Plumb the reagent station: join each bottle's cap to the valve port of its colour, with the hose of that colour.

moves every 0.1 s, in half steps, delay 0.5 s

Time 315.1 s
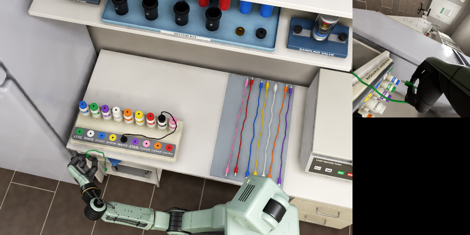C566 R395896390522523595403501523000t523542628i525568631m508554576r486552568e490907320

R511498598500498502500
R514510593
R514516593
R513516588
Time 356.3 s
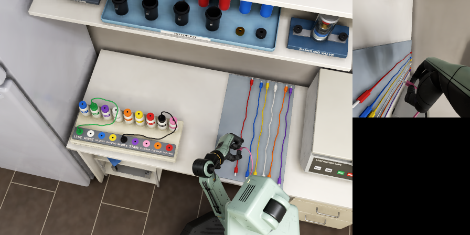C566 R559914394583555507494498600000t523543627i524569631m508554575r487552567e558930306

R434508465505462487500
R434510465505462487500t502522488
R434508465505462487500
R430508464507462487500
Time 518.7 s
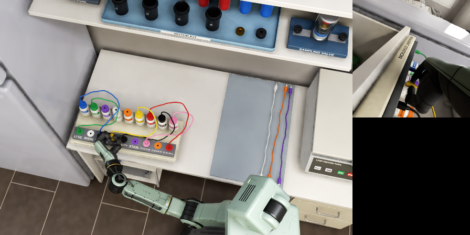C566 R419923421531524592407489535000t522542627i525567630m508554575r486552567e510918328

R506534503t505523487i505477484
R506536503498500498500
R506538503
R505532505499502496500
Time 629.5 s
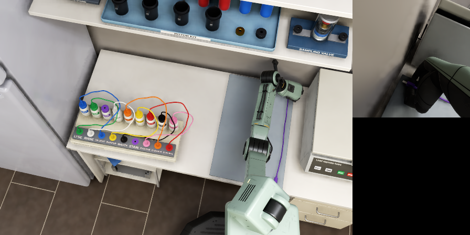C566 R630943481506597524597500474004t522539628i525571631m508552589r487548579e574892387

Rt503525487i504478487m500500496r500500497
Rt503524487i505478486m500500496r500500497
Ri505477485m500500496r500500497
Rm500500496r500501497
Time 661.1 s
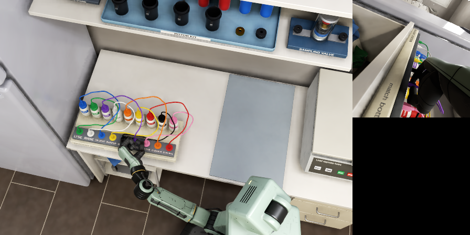C566 R445925415530524592407486534000t517543626i525568630m508554576r486551567e534928319

hold
hold
R503512505t504512494i503487493
R502510502t499500500i500499500
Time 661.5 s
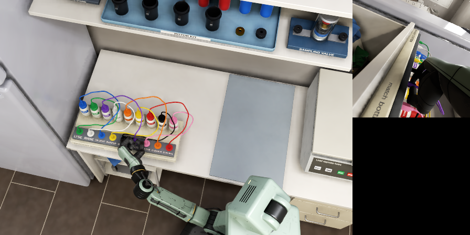C566 R445925415530524592407488534000t518543626i525568630m508554576r486551567e534928320

R502506502t499499500i499500500
R500502502499502494500t500499500i498500500
R499490504500502492500i499500499
R501482504498502491500t501500499i500501499
R501480504497502493500t500496499i499506499m500500501r500500501
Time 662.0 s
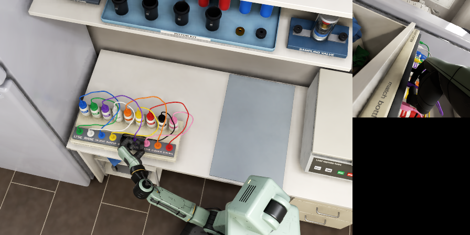C566 R445924415531524592407489534000t519542627i527568631m508554576r486551567e533928320

R499484504499502494500t502495501i499508500m500499506r500498506
Rt503495501m500498509
Rt503499502m500498509r500499506
Rt502501501m500500507r500499507
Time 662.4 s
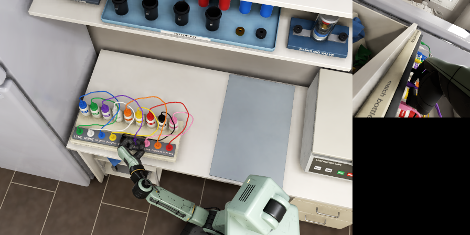C566 R445923415532523592406494534003t519540627i524570630m508554576r486551567e532927320

Rt501502501m500501505r500499506
Ri500501501r500499505
R500500502t500504500i500497501r500500502
R499500504t500504500i500496501
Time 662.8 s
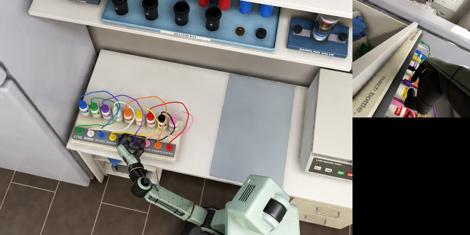C566 R445921415533523592406497535010t521535628i524575630m508552584r487549573e531927321

Rt500504500i500496500
Ri501495500
Rt500497500i501495500
Ri500495500
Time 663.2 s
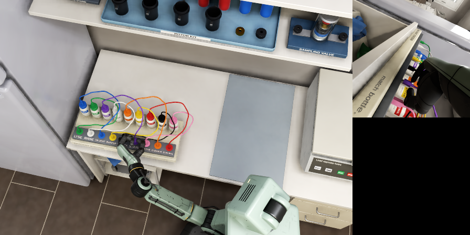C566 R445921415533523592406497535008t522537629i524575630m508553589r487548580e531927321

Rt500500499i500499500
R502502500t501509497i501494497m500500498r500500498
R502504500500500502500t502517493i503487492m500499496r500500496
R502506500499500504500t503519491i504483489
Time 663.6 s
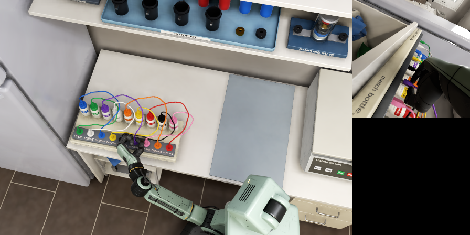C566 R445921416533523592406497535002t522540629i525569631m508553589r487548580e531927321

R502510500501500506500t503520490i503482488m500500496r500500496
R502516500501500506500t503520490i503481488m500500496r500500497
R502520500501500506500m500500496r500500497
R504524501501500506500m500500496r500501497
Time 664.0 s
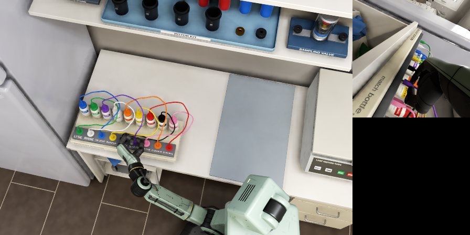C566 R445921416533523591406496535000t522542628i525567630m508553587r487548578e531927321

R506528501501500506500i504480488m500500496r500501497
R506530501501500504500
R506534501499500504500t506519490m500501497r500501497
R508538502499500504500
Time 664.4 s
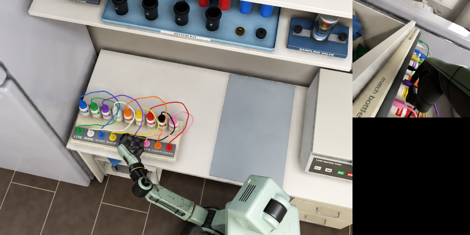C566 R445921416532524592407491535000t520544627i525567630m508552582r487548574e532927320

R507538504501500504500
R507532504502500502500i504478486m500501499r500501498
R507532504
R507532504
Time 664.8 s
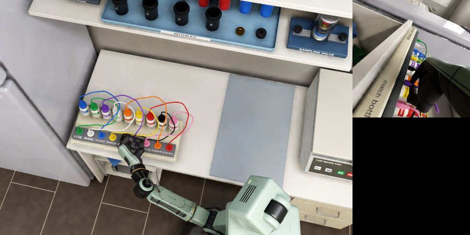C566 R445922416530525592407485535000t517545626i525567631m508553578r487550570e534927320

hold
hold
R507528504t509515493i504480487m500500501r500500501
R506524503t507505498i501491493m500499505r500499505
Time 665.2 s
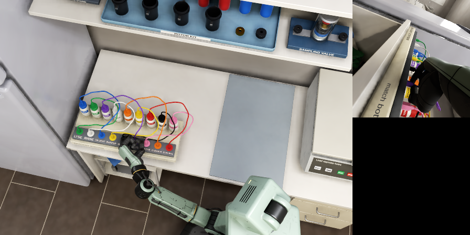C566 R445924416529525592408480534000t516546625i525568631m508554576r486551567e535928319

R504520503t505494502i499504498m500499510r500499508
R502514500t504490503i499508499m499501509r500500509
R500506498t506489504i499508500m499501505r500499507
R497496495t506490503i499507500m500500503r500498505
R495492485t505491503i499506501
R495488473t504494502i499504501
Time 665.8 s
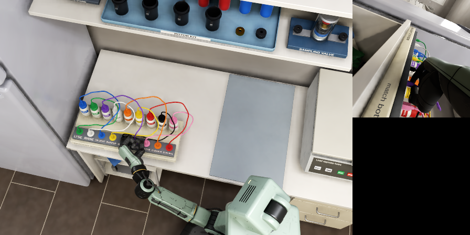C566 R446924416529525592408481534000t515545625i524570631m508553581r487550572e535928319

R496488458500500498500t500501500i500499500m500499502
R499488451499500494500t498504499
R518492449495500483500
R540496453494502476500
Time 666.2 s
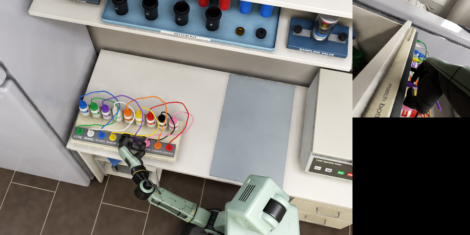C566 R445924414530525592408482534014t524533629i523579630m508553588r487548580e535928319

R556496462498502481500i500499500
R566496476498500491500
R567500489
R565502501
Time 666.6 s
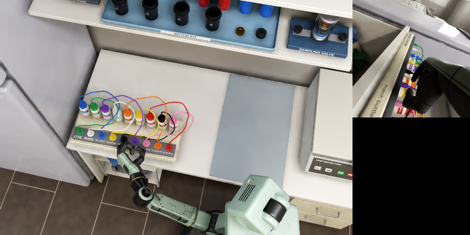C566 R446921404531524592407488534011t523535629i523578630m508552589r487548580e537928316

R554502517
R543504529
R528504536
R515504536
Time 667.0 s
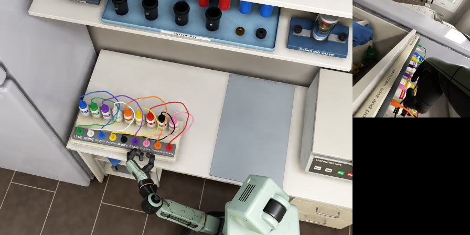C566 R460921398532524592406497534010t523536629i523577630m508552589r487548580e548930312

R508502532
R505504527
R504504521
R503502515
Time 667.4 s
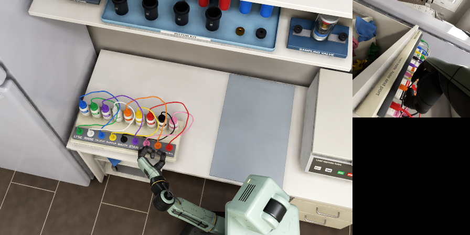C566 R469921403533524591406497535010t523536629i523577630m508552589r487548580e555930310

R502500509
hold
hold
Ri500502501
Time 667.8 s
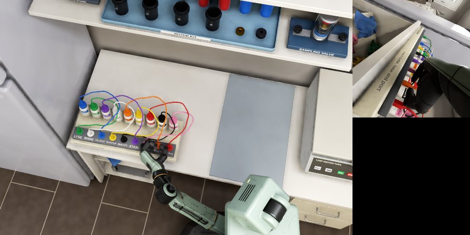C566 R471922409533524591406497535010t523536629i523577630m508552589r487548580e554930311

Rt500501500i500500501
Rt499504500i500496501
R501502506
Rt500504500i501495500
Ri500495500
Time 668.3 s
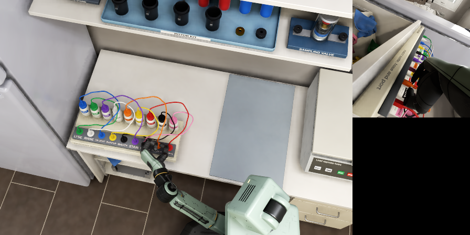C566 R471922410532523592406497534009t523536629i524576630m508552589r487548580e554930310

Ri500495500
Rt500498500i500499500
Rt501506497i502493497m500500498r500500498
Rt501513494i502488493m500500496r500500496
R500504500t502517492i503484491
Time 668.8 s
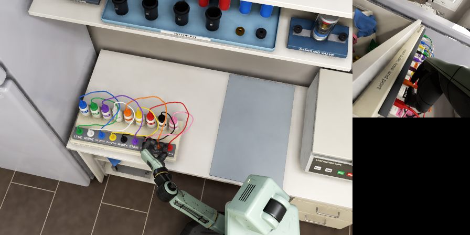C566 R471922411533524592406497534002t522540629i524570631m508552589r487548580e554930311

R502506498502500502500t503517491i504483490m500500496r500500496
R502510498501500506500t503519490i504482489m500500496r500500497
R502516498501500506500t503519490i504481488m500500496r500500497
R504520499501500506500t504519490m500500496r500501497
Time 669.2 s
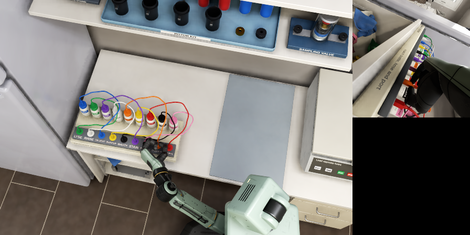C566 R471922411533523591406497535000t522542628i525567630m508552587r487548578e554930311

R504524499501500506500i504480488m500500496r500501497
R506528501501500506500
R506532501501500506500m500500497r500501497
R506534501499500504500
